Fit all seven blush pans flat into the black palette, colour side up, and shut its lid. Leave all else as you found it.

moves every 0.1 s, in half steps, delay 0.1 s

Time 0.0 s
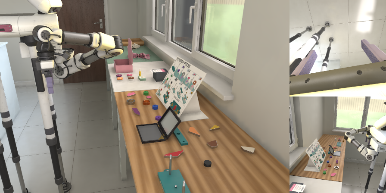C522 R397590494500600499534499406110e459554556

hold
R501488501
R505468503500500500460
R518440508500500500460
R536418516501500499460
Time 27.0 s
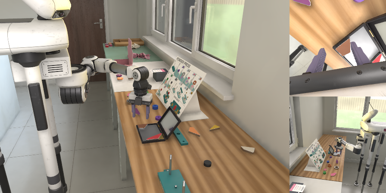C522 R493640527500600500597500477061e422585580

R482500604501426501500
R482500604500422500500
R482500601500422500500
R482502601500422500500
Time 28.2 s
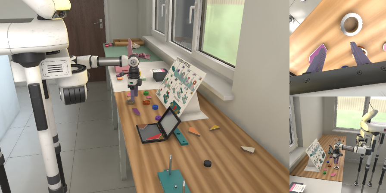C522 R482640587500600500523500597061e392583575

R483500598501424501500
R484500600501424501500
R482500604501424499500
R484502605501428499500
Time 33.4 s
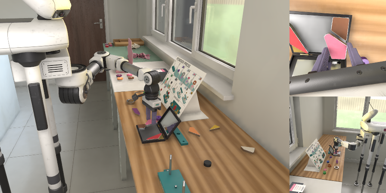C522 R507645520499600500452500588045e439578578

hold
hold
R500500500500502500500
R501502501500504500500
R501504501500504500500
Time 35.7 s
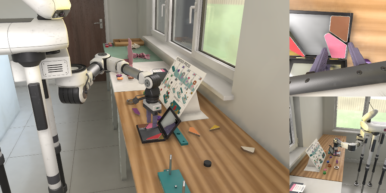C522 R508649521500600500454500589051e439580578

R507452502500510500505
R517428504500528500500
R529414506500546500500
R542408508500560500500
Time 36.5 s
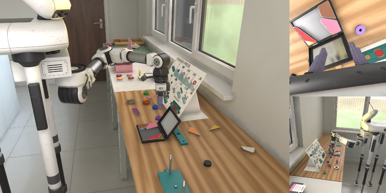C522 R520623524500600500506500600056e446571575

R598484523500566500500
R591494521500554500500
R573498519501538499500
R552502513
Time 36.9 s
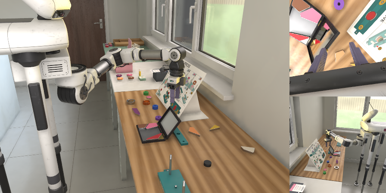C522 R539618529499600500550501587056e460572570

R528502507501506499500
R511502504
R503500500
hold
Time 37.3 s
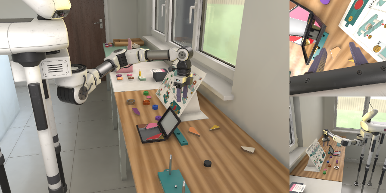C522 R546618531499600500557500582056e465573567

hold
B500499500
B500495500
B501490500
B501484500
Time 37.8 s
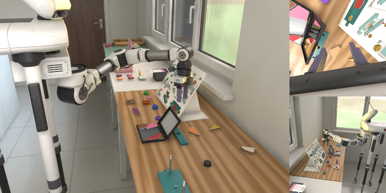C522 R546618530500600500557500582056e465573567

B502479500
B502474500
B502470500
B502466501
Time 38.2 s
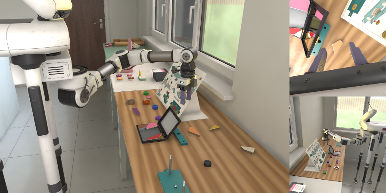C522 R550618521500600500557500582056e469573560

B503462501
B503459501
B503457500
B503456500
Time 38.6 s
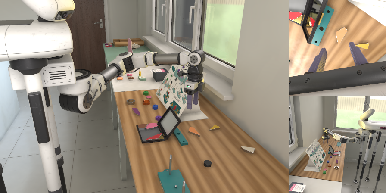C522 R557618507500600500557500582056e475573546

B503455500
B504454501
B504454501
B503456500
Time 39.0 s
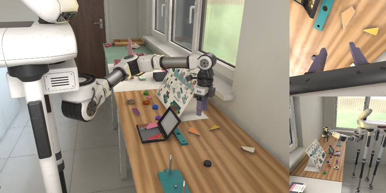C522 R564618491500600500557500582056e482573529

B503458500
B503460500
B503463501
B502466500
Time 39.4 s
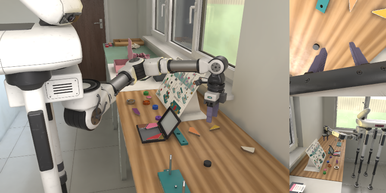C522 R572618475500600500557500582056e490573514

B502471500
B502475500
B501480501
B501485500
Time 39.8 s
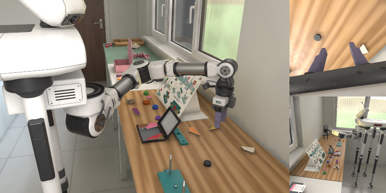C522 R576618466500600500557500582056e495573502

B501491500
hold
hold
hold
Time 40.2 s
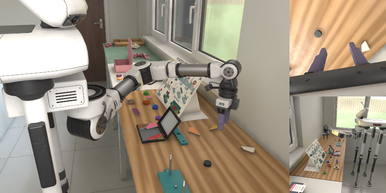C522 R578618462500600500557500582056e497573499

hold
hold
R517510504
R539522508
R567540513
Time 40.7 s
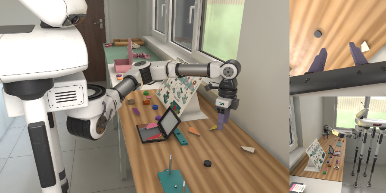C522 R579619463500600500557500582056e497573498

R590552517
R606560521
R616566523
R609564521500500497500
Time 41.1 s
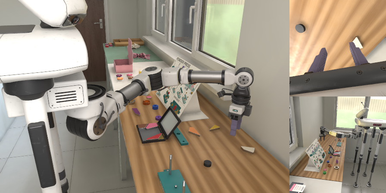C522 R595628466499600500557500582056e510578491

R594554519
R569538514
R545524508
R522512504
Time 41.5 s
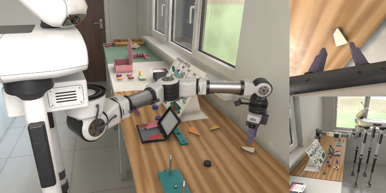C522 R614640470499600500557500582056e524584477

hold
hold
hold
R500514500500502500500
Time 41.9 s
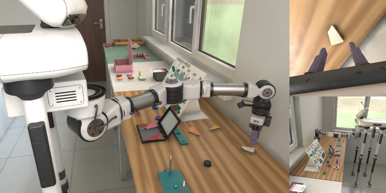C522 R617641471500600501557500582056e527585474

R497530500
R494544500500502500500
R496546501500502500500
R499536501
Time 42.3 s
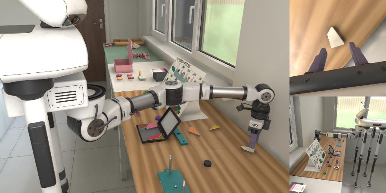C522 R616645471500600501558500582056e526588475

R500526500
hold
hold
hold
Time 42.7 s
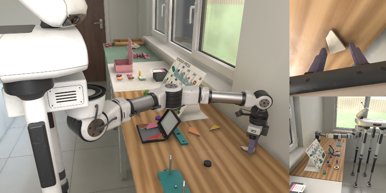C522 R616652471500600501558500581056e526591475

R500500500
R500500500500500500478
hold
hold
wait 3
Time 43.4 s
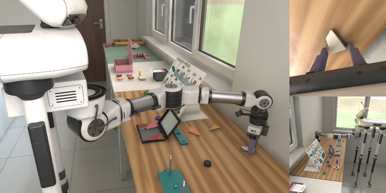C522 R616652471500600501558500581051e526590476

hold
hold
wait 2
R500498500
R497482500
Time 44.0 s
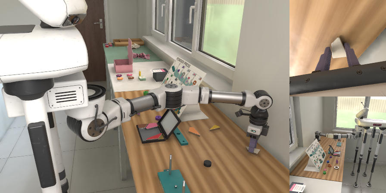C522 R616652471500600501558500581034e526590476

R490460501
R470436505500498500500
R447422509500494500500
R423414515500488500500
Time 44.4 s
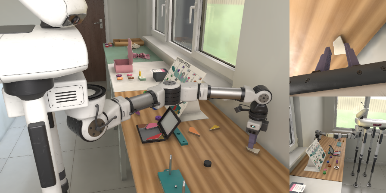C522 R613645471500600501558500581034e523587478

R403416517499482501500
R386428518499478501500
R374446521500476503500
R367468522500476503500e390486568
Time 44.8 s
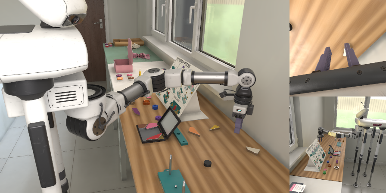C522 R598630473501600500550499586034e507578493

R364486521500476503500
R364496524500474503500
R363500523500474503500
R363502523499476501500
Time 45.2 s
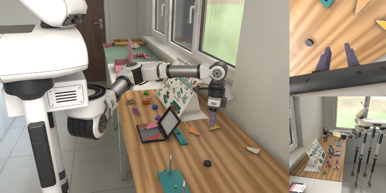C522 R572624477500600501535499594034e483575505

R362502526499476501500
R365502534499476501500
R372504546500474503500
R392514568499474501500
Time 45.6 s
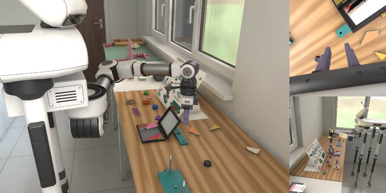C522 R541624483501600501517499599034e456575510

R414530590499476501500
R432554598499478501500
R443574593500478503500e428550491
R454580578501484501500
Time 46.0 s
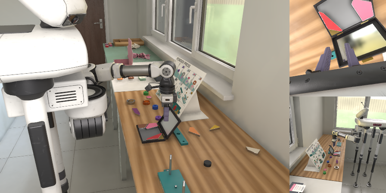C522 R522629499500600500500500600034e433579509

R465574560500490500500
R479556537
R487540519
R495520507
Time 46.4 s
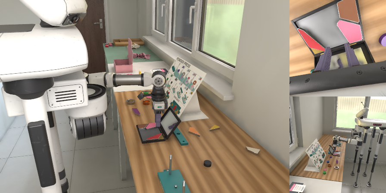C522 R514644511500600499491501600034e424588507

hold
hold
R503480497
R507458493500502500539
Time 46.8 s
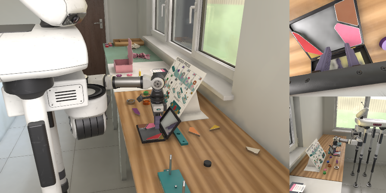C522 R513647512500600500492500600034e424590507

R519430483500512500500
R533412468500524500500
R550400451500546500500
R563402439500566500500
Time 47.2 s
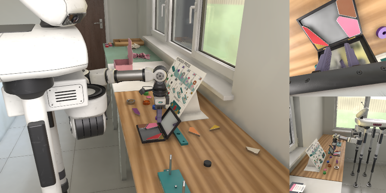C522 R517634509500600500499500600035e427583508

R584426429500576500500e593438506
R600456425500580500500e609448502
R617482434500580500500
R627494447499582499500
